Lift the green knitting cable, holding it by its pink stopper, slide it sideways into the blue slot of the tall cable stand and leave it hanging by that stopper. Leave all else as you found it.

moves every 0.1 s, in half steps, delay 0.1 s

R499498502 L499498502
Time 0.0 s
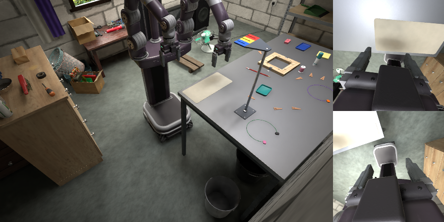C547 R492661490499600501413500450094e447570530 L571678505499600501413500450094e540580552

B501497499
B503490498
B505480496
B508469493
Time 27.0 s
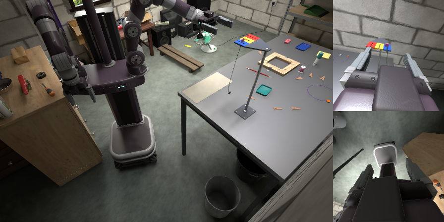C547 R383661413500600501402500482094e354569465 L558603467560500420420500440093e464572499

hold
hold
hold
hold
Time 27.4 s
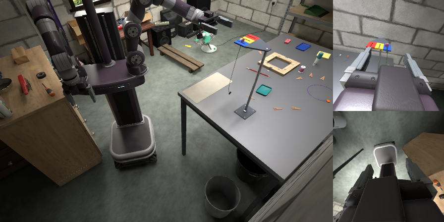C547 R383661413499600501402500482094e354569465 L558603467560500420420500440093e464572499

hold
hold
hold
hold
hold
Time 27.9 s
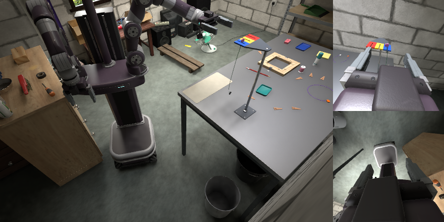C547 R383661413499600501402500482094e354569465 L558603467560500420420500440093e464572499

hold
hold
hold
hold
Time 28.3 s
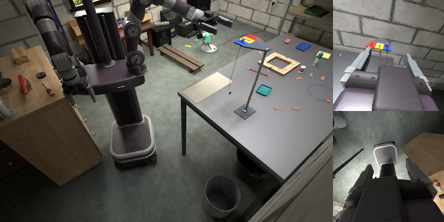C547 R383661413499600501402500482094e354569465 L558603467560500420420500440093e464572499

done
